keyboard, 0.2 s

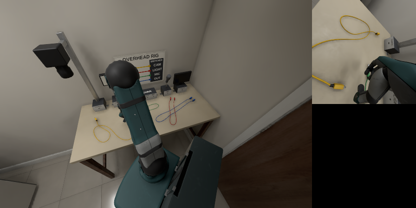R -219 705 503, 42 89 17, -88 35 32, 21, tips 17 22 106, 17 72 108, 6 44 75. Base. Head -59 47. Camera 1629, 0 73 69, 100 0 0

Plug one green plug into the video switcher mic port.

> a2 f1 w7 e7 j4
